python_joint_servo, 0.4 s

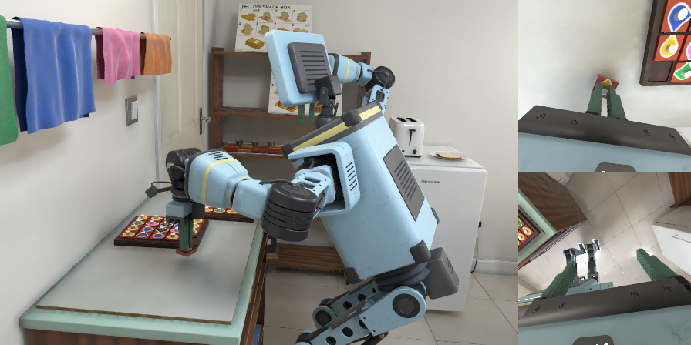R joints 38 129 33 121 143 -96 44, 311 -300 1133, 0 0 -100, 0 -100 0, 110. L joints 106 105 -64 123 99 -96 27, 323 506 921, 1 0 -100, 12 -99 0, 10. Torso joints 327. Base. Camera -266 1342 1392, 41 -87 -27, -90 -43 3
right.servo_j([0.657, 2.255, 0.584, 2.109, 2.501, -1.679, 0.776])
right.gripper.move(0.110)
left.servo_j([1.854, 1.827, -1.111, 2.144, 1.731, -1.683, 0.468])
left.gripper.move(0.010)
torso.move(0.327)
base.move(0.000, 0.000, 0.000)

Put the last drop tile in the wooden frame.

left.servo_j([1.852, 1.699, -1.032, 2.155, 1.748, -1.764, 0.146])
left.gripper.move(0.000)
